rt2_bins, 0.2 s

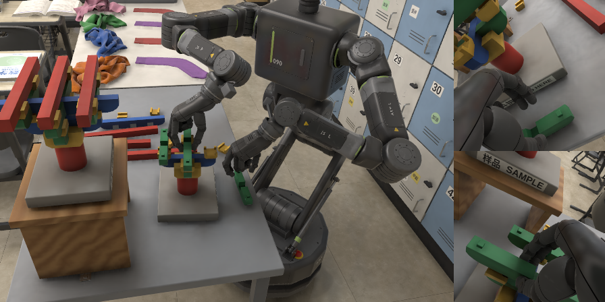R 571 27 996, 16 13 -98, 72 -69 3, 15, tips 15 31 124, 24 61 125, 6 61 126, -10 43 56, -22 42 51. L 418 94 865, 0 0 -100, -80 59 0, 43, tips 15 -18 124, 24 -76 125, 6 -76 125, -10 -40 66, -22 -39 59. Base. Camera 1124 593 1571, -63 -50 -60, -65 76 5

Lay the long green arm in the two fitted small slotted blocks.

0 129 128 124 128 128 128 254 128 128 128 128 128 128 128 128 128 128 128 128 128 128 128 128 128 128 128 128 128 142 128 128 128 128 128 128 128 128 128 128 128 128 128 128 128 128 128 128
